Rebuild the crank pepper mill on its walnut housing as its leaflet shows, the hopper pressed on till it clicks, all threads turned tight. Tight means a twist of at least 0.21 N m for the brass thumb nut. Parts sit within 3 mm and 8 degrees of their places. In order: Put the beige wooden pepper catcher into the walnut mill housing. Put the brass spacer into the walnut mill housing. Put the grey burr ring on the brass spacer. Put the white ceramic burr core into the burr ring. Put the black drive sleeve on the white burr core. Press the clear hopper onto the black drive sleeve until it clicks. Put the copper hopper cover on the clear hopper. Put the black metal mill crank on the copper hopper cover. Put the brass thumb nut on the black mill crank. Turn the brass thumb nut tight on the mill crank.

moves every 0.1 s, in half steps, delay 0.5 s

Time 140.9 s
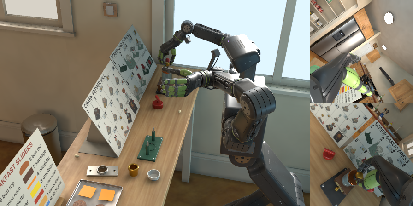C533 R518775764499600499401499486019t514529624i525563626m506564625r490543556l478542551e611748755 L508686572401484504502509600096t515512623i521394624m504394625r487393622l472396602e580682528

R496500501t503512497i498491497m500497499
R499502499
R500504497i498492498
hold
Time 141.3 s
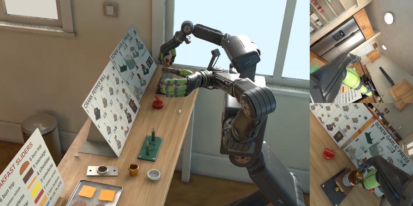C533 R518776764499600500401499486019t514529624i525563626m506564625r490543556l478542551e611748755 L509686572401484504502509600096t515512623i521394624m504394625r487393622l472396602e580682528

R500500497
hold
hold
R500500500500520500500t502513496i498491497
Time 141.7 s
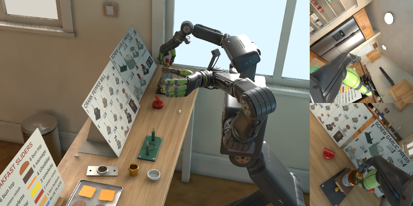C533 R518776764499600499401499486020t515529625i525562626m506564625r490543556l478542551e611749756 L509686572401484504502509600096t515512623i521394624m504394625r487393622l472396602e580682528

R501502499500542500500t502514496i498490497
R501502499500566500500
R501502499500586500500
R500502497500596500500t503516496i498490497m500495498
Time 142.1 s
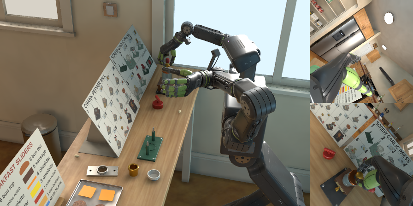C533 R518777764499600500401499486020t515529625i525563626m506564625r490543556l478542551e612748755 L509686572401484504502509600096t515512623i521394624m504394625r487393622l472396602e580682528

R500502497500600500500t504517495i497488496m500493498
R500502497501602499500t504518495i497487496
R499502499500602497500
R499500499500602497500
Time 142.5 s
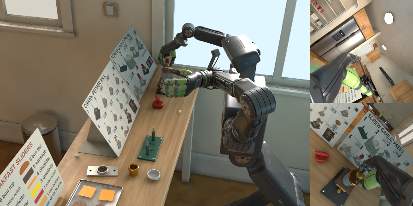C533 R518777764499600499401499514019t514529624i525562626m506565625r490543556l478542551e615748755 L509686572401484504502509600096t515512623i521394624m504394625r487393622l472396602e580682528

R500500497500598497500e405506502 Le500498500
R500502497500576497500
R500500497500548497500e456486498 Le500500500
R502502496499532499500e477470497 Le499502499
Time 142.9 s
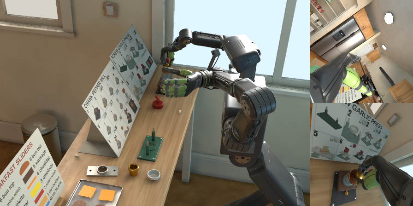C533 R518777764498600500443499582019t514530624i524563626m506565625r490543556l478542551e604749757 L509686572401484504502509600096t515512623i521394624m504394625r487393622l472396602e580682528

R502500496499528499500e485458495
R503500497499528499500e483456494
R501500499499528499500e482456493
R501500499499528499500e480458491
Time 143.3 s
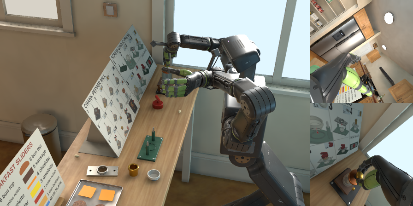C533 R518778764498600500501500600019t514529624i524562626m506564625r490543556l478542551e589749756 L508686572401484504503509600096t515512623i521394624m504394625r487393622l472396602e580682528

R500500497499544499500e469448485
R501500499499566499500e455434476
R501500499499582499500e446432469
R501500499500592500500e440438463
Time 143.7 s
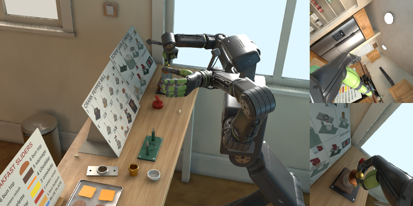C533 R518778764498600500520500598019t514530624i524563626m506564625r490543556l478542551e586742756 L508686572401484504502509600096t515512623i521394624m504394625r487393622l472396602e580682528

R501498499500582500500e447458468
R501498499500546500500
R501498499500514500500
Rt504517495i498489496m500495498
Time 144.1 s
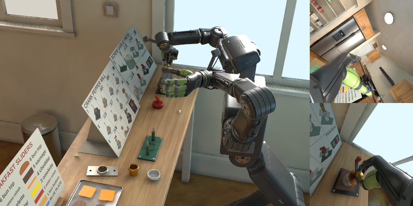C533 R518778764498600500558502582019t514529625i524562626m506564625r490543556l478542551e577727751 L508686572401484504502509600096t515512623i521394624m504394625r487393622l472396602e580682528

R503498497500500500500t504519494i497488496m500494497
hold
R501498499m500494498
Rt502512497i499493498m500497499
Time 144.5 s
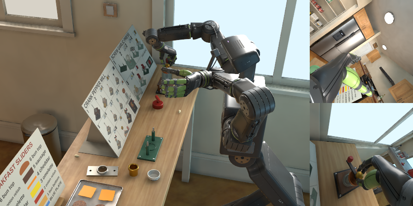C533 R517778764498600500588501548019t514529625i524562626m506564625r490543556l478542551e570722747 L508686572401484504502509600096t515512623i521394624m504394625r487393622l472396602e580682528

R502500496500498500500t500502500i500499500m500499500
R502500496500490500500t500498500i501502500m500502500
R500500497500480500500t500496500i500504500m500504500
R500500497500460500500t500494499i500508499m500507500r500499501l500499501e522496506
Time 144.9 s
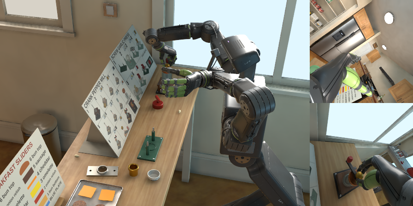C533 R518778764498600500588501547019t514529625i524562626m506564625r490543556l478542551e570722747 L508686572401484504502509600096t515512623i521394624m504394625r487393622l472396602e580682528

R502498496500428500500i499508499m500507500r500497503
R502496496500404500500t501498499i499504499m500503500r500498506l501498505e570534533
R502498496500394500500t501501500m500499500l501499504e580564540
R501500499500394500500i500499500l501498504e584580536
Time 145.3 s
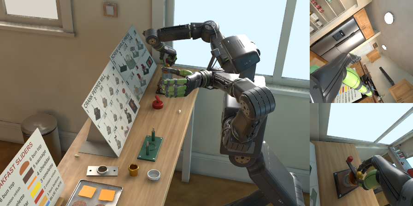C533 R518778764499600500586501551023t514527625i524564626m506565625r490543556l478542551e571722747 L508686572401484504502509600096t515512623i521394624m504394625r487393622l472396602e580682528

R501498499500394500500i500499500r500500502l501498503
R501496499500394500500r500500502
R501496499500394500500r500500502l500500502
R501498499500394500500r500500502
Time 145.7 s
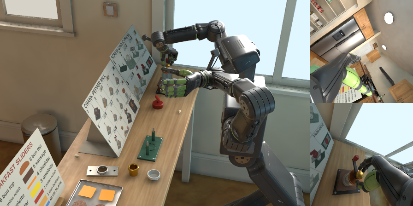C533 R517778763499600500545501589034t515522624i524571625m506572625r490540560l478540554e584729753 L508686572401484504503509600096t515512623i521394624m504394625r487393622l472396602e580682528

R500498497500394500500r500500502
R500498497500394500500r500500502l500501501
R500500500499394501500
R500500500499394501500
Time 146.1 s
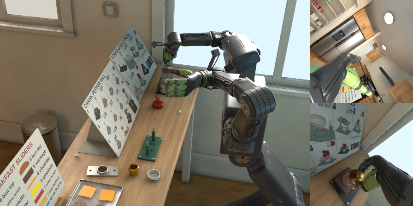C533 R518778764499600499468501595031t515524624i523570625m506569625r490540563l479538557e602746757 L508686572401484504503509600096t515512623i521394624m504394625r487393622l472396602e580682528

R499498499499392501500l500500501e490498501
R499498499500392500500
R497496500500394500500
R497498500500394500500
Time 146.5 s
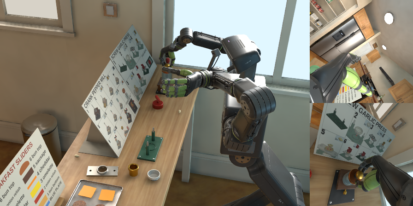C533 R518778764499600499410500544031t515524624i523570625m506569625r490540566l479539559e612757755 L509686572401484504502509600096t515512623i521394624m504394625r487393622l472396602e580682528

R499498499500392500500
R497498497500392500500
R497498497499394501500
R497498497499410501500
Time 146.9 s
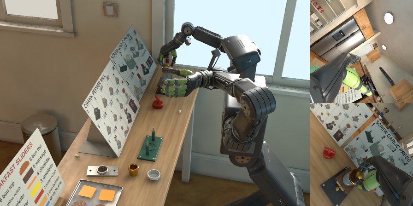C533 R518778764499600499405499467031t515524624i523570625m506569625r490540566l478539560e607751756 L509686572401484504502509600096t515512623i521394624m504394625r487393622l472396602e580682528

R497498497500450500500
hold
hold
R503498497500500500500
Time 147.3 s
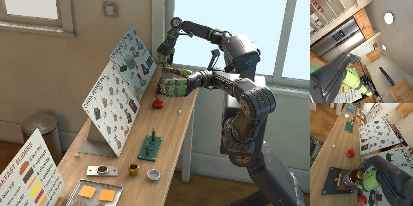C533 R518778764499600499457499410031t515524624i523570625m506569625r490540566l478539560e588737755 L509686572401484504502509600096t515512623i521394624m504394625r487393622l472396602e580682528

hold
R500498497t500504500i500496500m500496500
R500496500
R503496500501502499500t500504500i500496500m500496500
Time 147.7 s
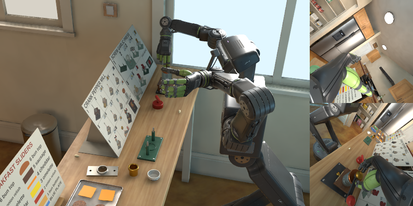C533 R518778764499600499487499401031t515524624i523570625m506569625r490540566l478539560e581736754 L508686572401484504502509600096t515512623i521394624m504394625r487393622l472396602e580682528

R501496499501506499500t500504500i500496500m500496500
R501498499500512500500t500504500i500496500m500501500
R501498499501524501500t499500500i500501500m501500500
R501498499501544501500t500506498i500498499m500497499r500500499l501500499
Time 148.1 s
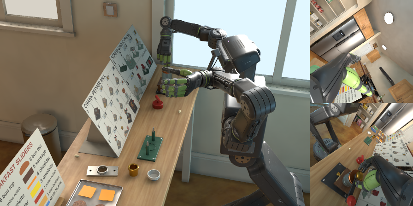C533 R518778764499600499487499401028t515525624i523568625m506568625r490540566l478539560e581736754 L508686572401484504502509600096t515512623i521394624m504394625r487393622l472396602e580682528

R501498499500578500500t501511497i499496499m500493498r500500497l501500497
R501498499500602500500t502512496i499494498m499492497
R503498497500612500500t503512497i499493498r500500497
R503498497501612501500t503513496i499492498m500492497r500500497l501500497
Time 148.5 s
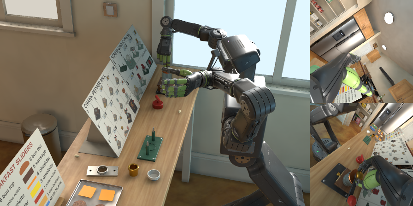C533 R518778764500600499481499402023t515528625i524565626m506566625r490540566l478539560e584736755 L508686572401484504502509600096t515512623i521394624m504394625r487393622l472396602e580682528

R500498497501610501500t503513496
R500498497501606501500m500492497r500500497
R500498497501604501500r500500497l500500498
R500498497500604500500
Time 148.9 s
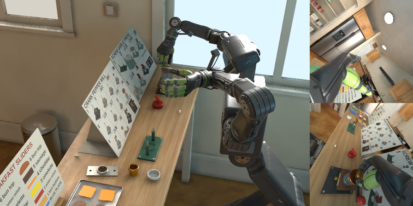C533 R518778764500600499436499423020t514530624i524565625m506566625r490540564l479539557e597743757 L508686572401484504502509600096t515512623i521394624m504394625r487393622l472396602e580682528

R500498497500606500500
R500498497500608500500i498491497r500501498l500501498
R497498497500610500500
R497498497500612500500
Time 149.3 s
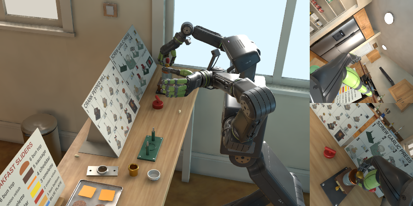C533 R518778764499600499400499494020t515531624i524565625m506565625r490540561l480539555e611755755 L509686572401484504502509600096t515512623i521394624m504394625r487393622l472396602e580682528

R499496499500614500500t501513496r499501499l500501499e414434499
R499496499500614500500
R500496500501608499500
R499498499501600499500t501515496i499493498r500502499l500501500e416448481
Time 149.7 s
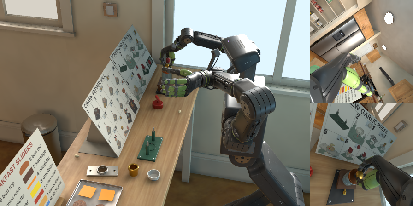C533 R518778764499600499431500573019t516531623i524565625m506565625r491540558l479540552e607750756 L508686572401484504502509600096t515512623i521394624m504394625r487393622l472396602e580682528

R500498497500600500500e423432471
R501498499500606500500e424422462
R501496501500590500500e437440463
R500496500501548499500
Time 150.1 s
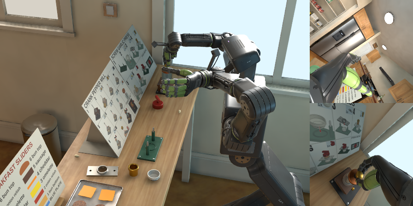C533 R518778764498600499498501600020t516530624i524565625m506564624r490541557l479541551e593740756 L508686572401484504502509600096t515512623i521394624m504394625r487393622l472396602e580682528

R501496499500514500500
hold
hold
Rt502508498i499496499m500497499
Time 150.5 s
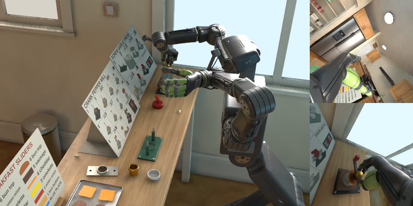C533 R518779763499600500574501568019t515530624i524564625m506564624r490543556l478542551e573724749 L508686572401484504502509600096t515512623i521394624m504394625r487393622l472396602e580682528

R501496499500494500500t500501500i500499500m500499500
R501496499500482500500t500498500i500502500m500502500
R503496497501466501500t500496500i500504500m500504500
R504498499501434501500
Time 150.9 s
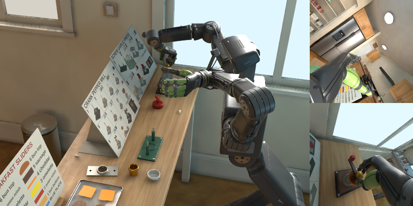C533 R517779764499600500582501558019t514530624i524564625m506564624r490543556l478542551e572723748 L508686572401484504502509600096t515512623i521394624m504394625r487393622l472396602e580682528

R503498497500404500500i500502500
R502498496500388500500e586564534
R502498496500386500500r500499502l500499501e588588532
R501500499500386500500t500499500i500501500m500501500r500497503l500500503
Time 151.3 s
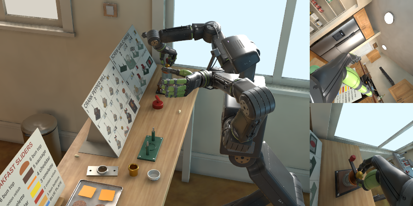C533 R517779764499600499578501562022t514528624i524565625m506565625r490543556l478542551e573723748 L508686572401484504502509600096t515512623i521394624m504394625r487393622l472396602e580682528

R501498499500386500500t501499500r500498506l501498505
R501496499500388500500m501501500r500499504l500499503
R500498497500390500500i499501500r500500503l501498504
R500498497500392500500r500500502l500499504
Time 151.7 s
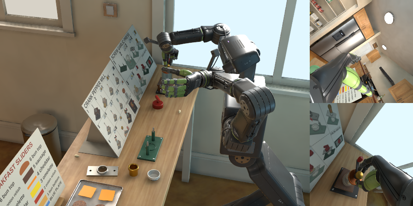C533 R518778763498600499526501597028t514525624i524568625m506568625r490543556l478542551e586731754 L508686572401484504503509600096t515512623i521394624m504394625r487393622l472396602e580682528

R500498500499394501500r500500502l501499503
R499500499499396501500r500500502
R499500499499396501500r500500502l500500501
R499498499499394501500r500500502l500500501
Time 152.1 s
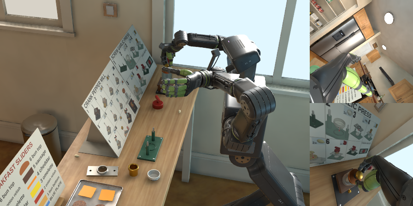C533 R518778764499600499445501584030t515524624i524569625m506569625r490540561l478540555e605749756 L509686572401484504503509600096t515512623i521394624m504394625r487393622l472396602e580682528

R497496500500392500500r500500502
R497498500500390500500
R497498500500388500500
R499498499500386500500e401424495
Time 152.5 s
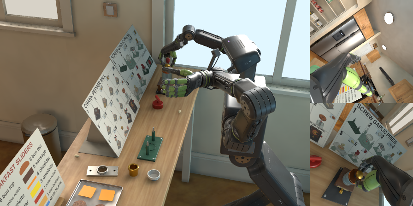C533 R519778764499600499402499520030t515524624i523569625m507569625r490540564l479539559e612757755 L509686572401484504502509600096t515512623i521394624m504394625r487393622l472396602e580682528

R497498497500384500500
R496494498499406501500
R499498496499450501500
R500498497500486500500
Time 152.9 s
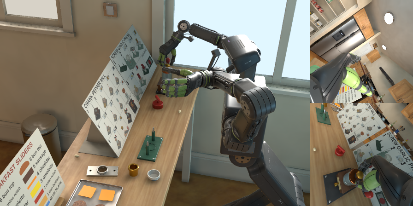C533 R519778764500600499417499444030t515524624i523570625m507570625r490540566l478539560e604748757 L509686572401484504502509600096t515512623i521394624m504394625r487393622l472396602e580682528

hold
hold
hold
R500498497t500504500i500497500m500496500
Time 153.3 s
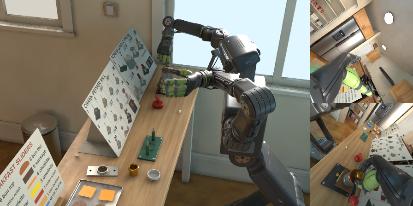C533 R518778764499600499481499402030t515524624i523570625m507570625r490540566l478539560e582736754 L508686572401484504502509600096t515512623i521394624m504394625r487393622l472396602e580682528

R500498497500502500500
R501498499500504500500m500496500
R501498499500508500500t500503500i500497500m500496500
R501498499500520500500t500503500i500497500m500501500
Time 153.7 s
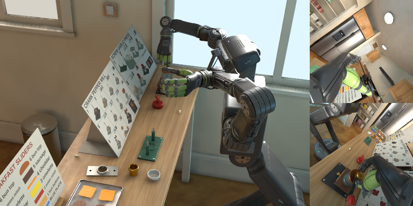C533 R518778764499600499487499401030t515524624i523570625m507570625r490540566l478539560e580735754 L508686572401484504502509600096t515512623i521394624m504394625r487393622l472396602e580682528

R501498499501536501500t500499500
R501498499503568500500t500502499i500501500m500498499
R503498497501598499500t501507498i500498499m499493498r500500498l500500498
R503498497500612500500t501513497i499495499m499492498r500500497l501500497
